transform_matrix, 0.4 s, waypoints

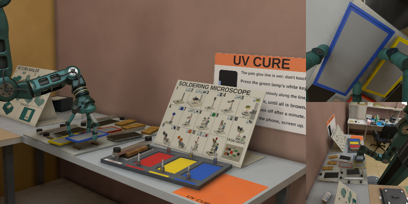R 345 -161 58, 0 0 -100, -3 100 0, 88, tips 0 -62 152, 41 24 152, -41 24 152. Base. Camera -603 -1343 467, 74 64 -18, 66 -75 2
matrix: -1.000 -0.028 0.001 0.345 -0.028 1.000 0.000 -0.161 -0.001 0.000 -1.000 0.058; gripper: 0.088; thumb: 0.000 -0.062 0.152; index: 0.041 0.024 0.152; middle: -0.041 0.024 0.152
base: 0.000 0.000 0.000

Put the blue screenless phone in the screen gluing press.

matrix: -0.952 -0.308 0.001 0.389 -0.308 0.952 0.001 -0.164 -0.002 0.000 -1.000 0.101; gripper: 0.073; thumb: 0.000 -0.042 0.151; index: 0.032 0.011 0.150; middle: -0.033 0.013 0.150
